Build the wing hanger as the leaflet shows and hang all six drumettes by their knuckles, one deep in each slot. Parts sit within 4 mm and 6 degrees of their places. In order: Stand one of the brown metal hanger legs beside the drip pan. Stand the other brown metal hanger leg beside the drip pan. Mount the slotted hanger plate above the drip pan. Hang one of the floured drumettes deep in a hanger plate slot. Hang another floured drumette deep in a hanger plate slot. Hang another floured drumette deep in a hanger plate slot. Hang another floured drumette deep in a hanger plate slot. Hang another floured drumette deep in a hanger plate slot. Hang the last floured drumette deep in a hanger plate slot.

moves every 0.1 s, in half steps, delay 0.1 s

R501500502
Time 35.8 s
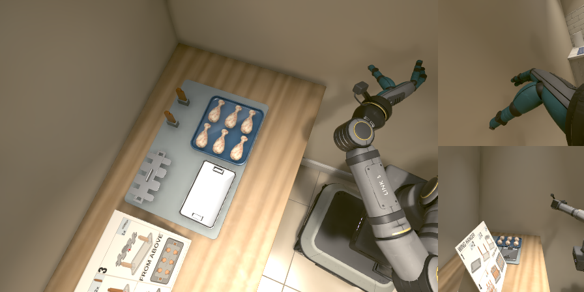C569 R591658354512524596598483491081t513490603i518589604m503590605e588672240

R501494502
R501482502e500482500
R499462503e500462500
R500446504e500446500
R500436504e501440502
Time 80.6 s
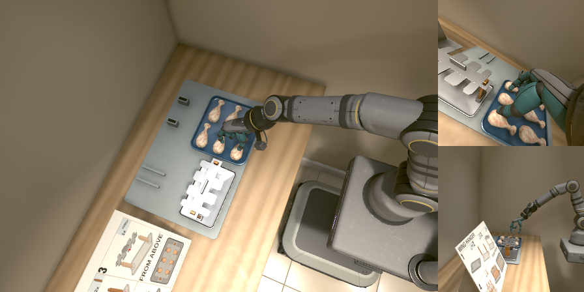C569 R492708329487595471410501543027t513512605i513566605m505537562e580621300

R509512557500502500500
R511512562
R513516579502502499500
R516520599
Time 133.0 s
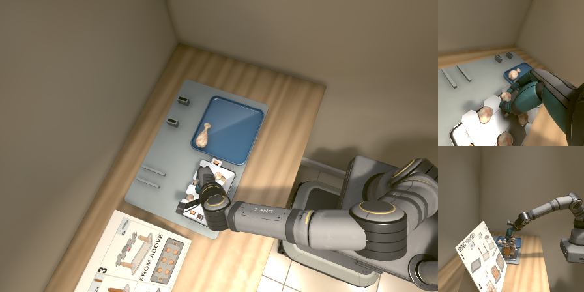C569 R468713301463593502507500600011t513522604i513555605m505537556e558642261

Rt500493500m500500502
Rt500493500m500501503
Rt500495500m500500505
R503492501
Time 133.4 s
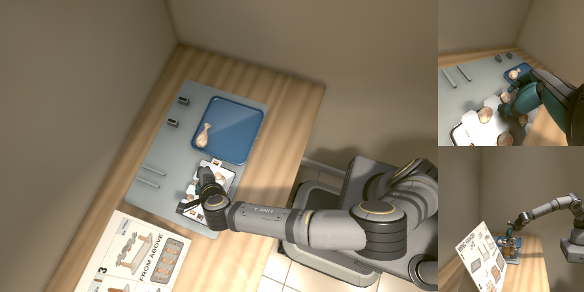C569 R468713301463593502507500600021t513515604i513561605m505537559e558642261

R509476501t500500501i500501500
R515464505501498502500t500500501i500503500
R517460511500494504500t500501500
R516470524497488510500t500502500
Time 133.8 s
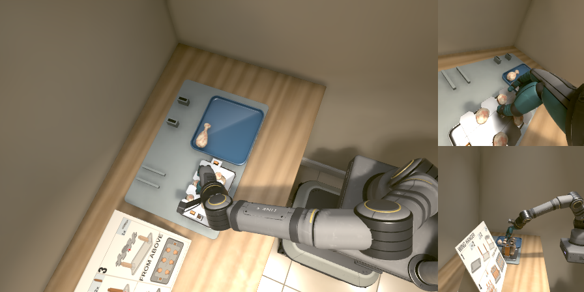C569 R469709301462593503506500600024t513513605i513563605m505536562e560641261

R512482538495480515500
R509494550493472520500
R508500559490466525500
R506504566489464528500
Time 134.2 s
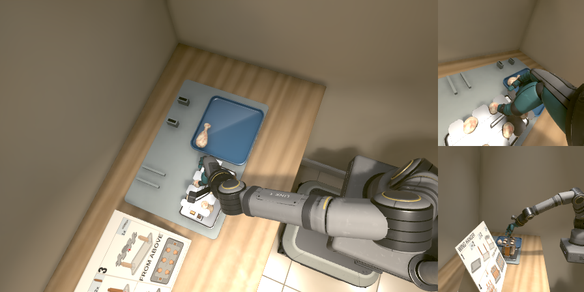C569 R470707305456590497497502600022t513515605i513564605m505537562e565634264

R507504568490464530500
R508508570490462530500
R508510570490462530500
R508512570490462530500
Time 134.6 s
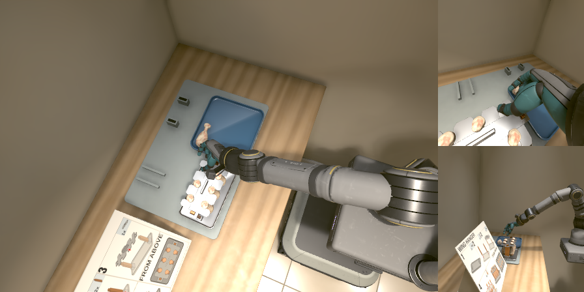C569 R471708317444580479473506596022t513515605i513564605m505537562e567629273

R505514569491462531500
R503514570492460529500
R502518572493458526500e485520606
R503520574498456516500
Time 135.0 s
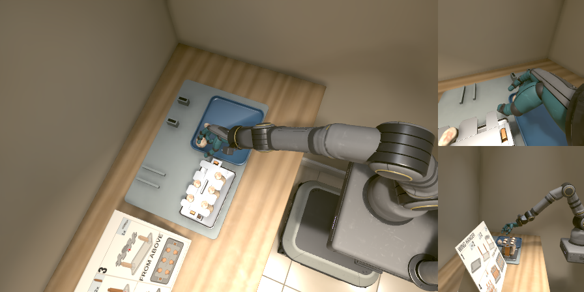C569 R472710326438570465455505589022t513515605i513564605m505537562e566627292

R503524576502454506500
R503524576510454498500
R503524576514456492500
R503524574517456489500
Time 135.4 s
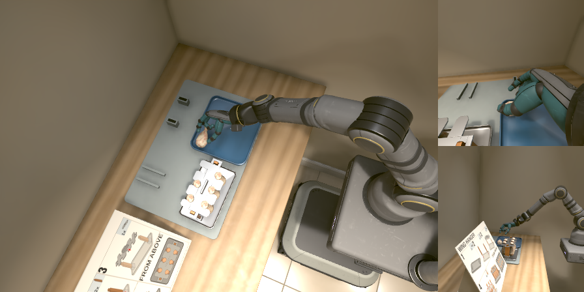C569 R472713340447568449431500573022t513515605i513564605m505537562e563632306

R502524572519456488500
R502524572521456488500
R500524573521458488500
R501522568519458488500
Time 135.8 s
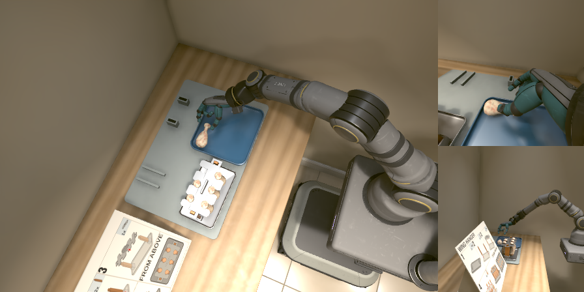C569 R472718351464576446415498553022t513515605i513564605m505537562e558641315

R502520566519462488500
R501522553515466490500
R498524535512474493500
R497530514507484495500
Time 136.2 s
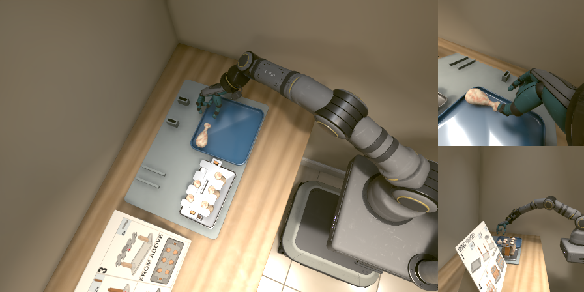C569 R473721361479583448406499535022t513515605i513564605m505537562e554653323

R494534496
R495530487
R496518489
hold
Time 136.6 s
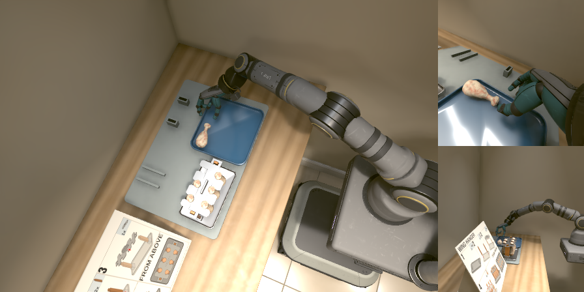C569 R472726362485585449404500528022t513515605i513564605m505537562e552660325

hold
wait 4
R501500497
hold
hold
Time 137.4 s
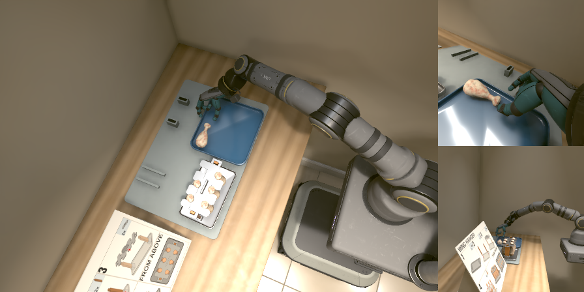C569 R472727361485585449404500529022t513515605i513564605m505537562e552660325

hold
hold
R497512493t500503500i500498500
R496524484502498499500t500507499i500494499m500500498
R493536477t500502500i500498500m500500501
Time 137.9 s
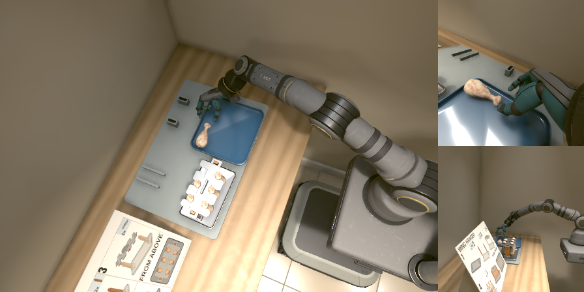C569 R472728360485585449404500529020t513517605i513563605m505537562e552659324

R493536475t500502500i500498500m500500501
R495528481500500500500t500504500i500496500
R498516488
Rt500505500i500496500
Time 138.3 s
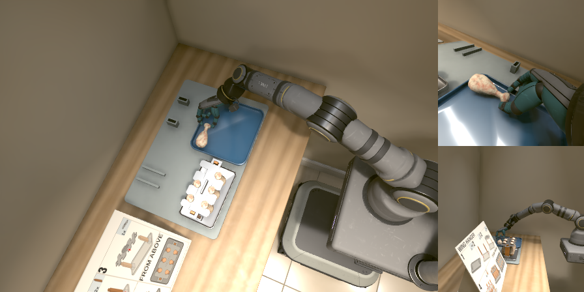C569 R471734356485585449404500528014t513521605i513558605m505536562e551661323

Rt500504500i500496500
R500500500t500504500i500496500
R500500500i500498500
Rt500504499i500497499m500500499
Rt500505498i500495498m500500497
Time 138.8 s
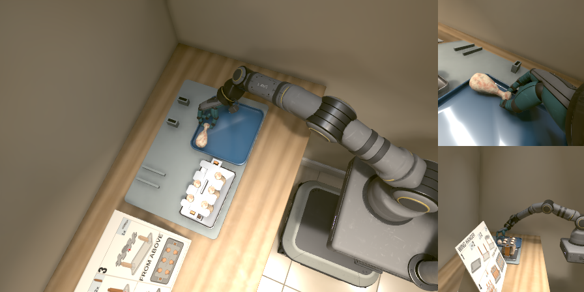C569 R471734356485585449404500528008t513525605i513555605m505536562e551661323

R499490498t500506498i501494498
R499472496i501494499m500500497
R500452494500504500500t500506499m500500497
R500440494500508500500
R500436494501518502500
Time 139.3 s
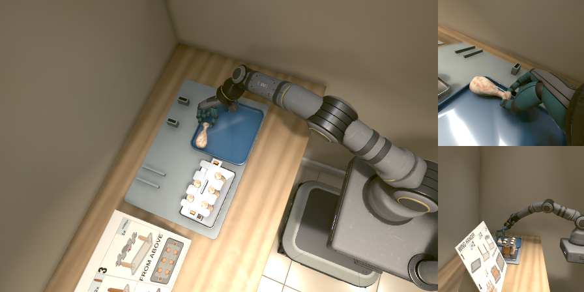C569 R471732356485585449404500528007t513526604i513554605m505537559e551658322

R500438494499528503500m500500498
R502442493499538503500
R503442492497544503500
R503442490499548503500
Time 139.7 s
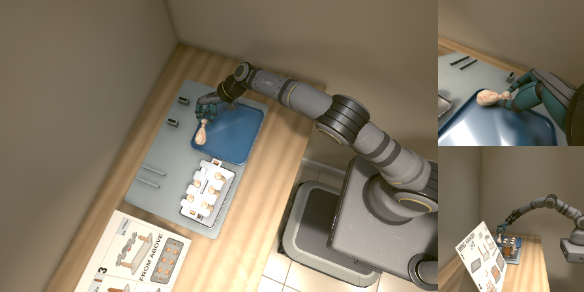C569 R470721354477585452409499541007t512526605i513554605m506537556e553648317

R502444489499550503500
R499454481499552503500
R496466472497552503500
R491478461499550503500
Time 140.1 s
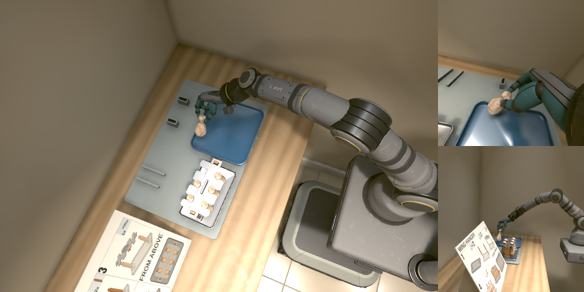C569 R470712353463584460424498565007t512526605i513554605m506537556e558638308

R488488453499550503500
R488496447500550504500
R487500445500552504500e514480463
R489500444499552503500e512484476
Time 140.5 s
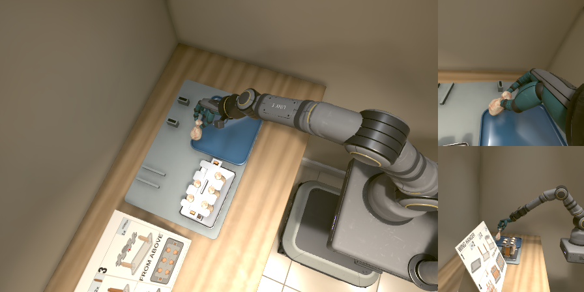C569 R468709347453583470443498582007t512526605i513554605m506537556e561632299

R487500445499552503500e506492476
R487500445499550503500
R487502445499550503500
R487500445499550503500
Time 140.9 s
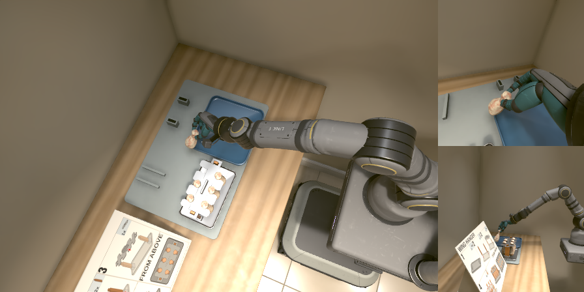C569 R465709337443581486473497596007t512526605i513554605m506537556e562630295

R487500443499552503500
R485500444497552503500t502506499
R485500444499552503500
R485500444499550503500
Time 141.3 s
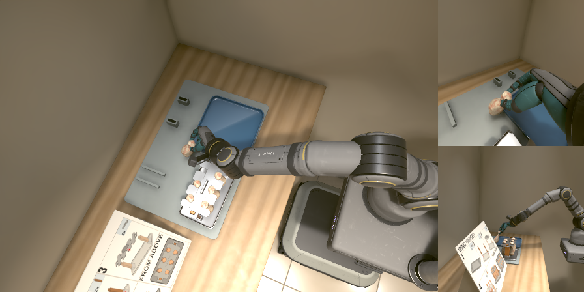C569 R463709329440580502502498600007t512526605i513554605m506537556e559633289

R486500446499550503500
R488500451499544503500
R491502461499536503500
R501506470499526503500
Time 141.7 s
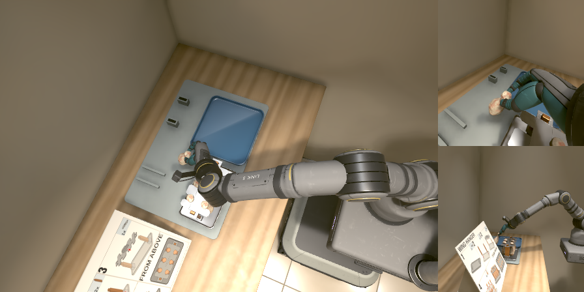C569 R461709321442579517526499596007t513526605i513554605m506537556e552640284

R513512478
R518514485
R514510492500502500500
R506504500500502500500
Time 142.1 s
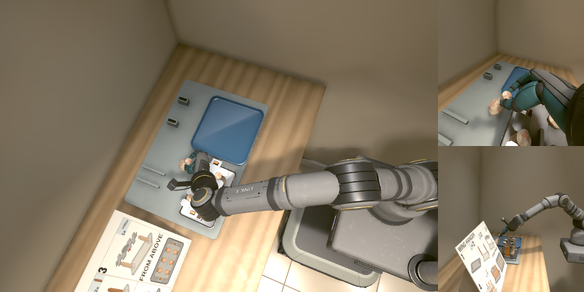C569 R462711315444579525540500592007t513526605i513554605m506537556e550643281

hold
R501500502
hold
R503498501
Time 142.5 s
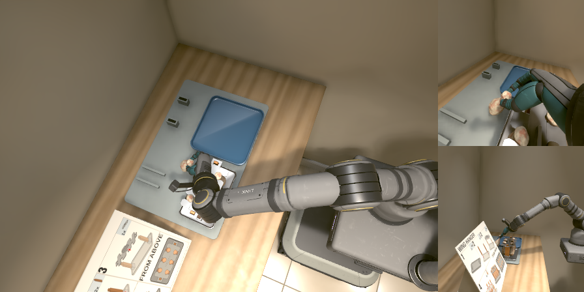C569 R462712315444579525541500591007t513526605i513554605m506537556e550643281

R511500496
R522500490
R532500483
R538500483
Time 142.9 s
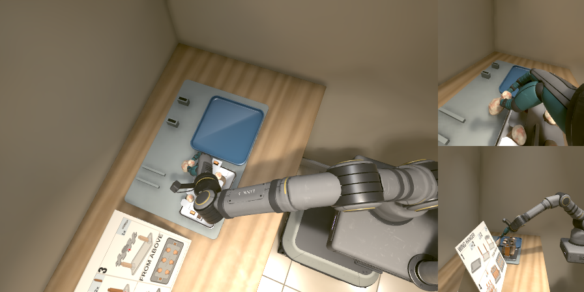C569 R464712314444579525541500591007t513526605i513554605m506537556e551642280

R540500482
R538500483
R530502489
R519506493t500504499i500496499
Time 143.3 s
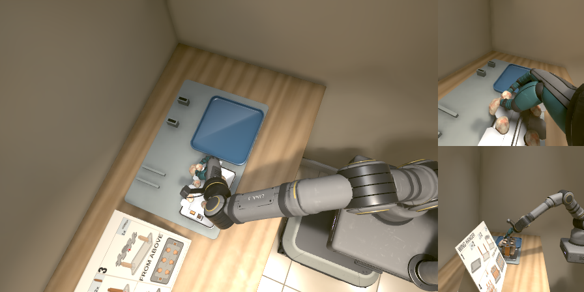C569 R470712311444579525541500591007t513526605i513554605m506537556e555638279

R510508498t500501500i500499500
R504506500t500499500i500501500
Rt500499500i500501500
Rt500498500i500502500
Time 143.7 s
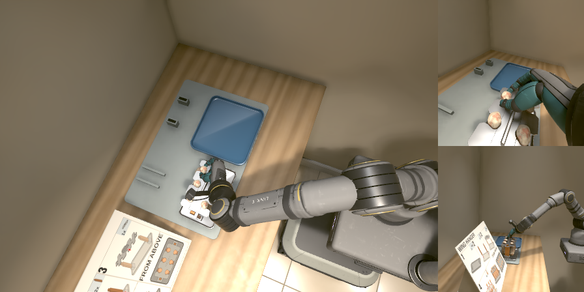C569 R472713310444579525541500591008t513525605i513555606m506537556e556637278

Rt500497500i500502500
Rt500492500i500505500m500500501
Rt499491500i500505500m500500504
Rt499492499i500503500m500500505
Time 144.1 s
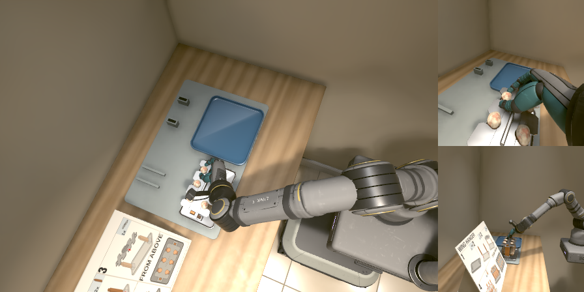C569 R472713310444579525541500591011t514523605i513558606m506537556e556637278

Rt499494499m500500505
hold
Rt500501500
R504496500t500503500
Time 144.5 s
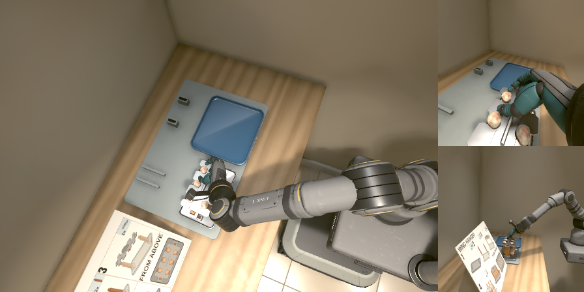C569 R472713310444579525541500591023t513513604i513561606m506536562e556637278

R511486496
R521468492
R532450488
R539430485t500496500i500506500
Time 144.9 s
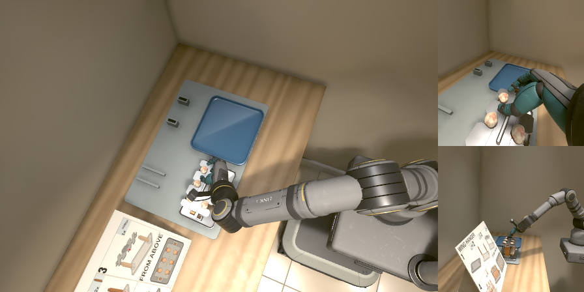C569 R474710309444579525541500591020t513516604i513561606m506536562e558635278

R545414483t500490500i500511500
R547406482500500500500t500487500i500514499
R545408483
R539420485t500494500i500505500
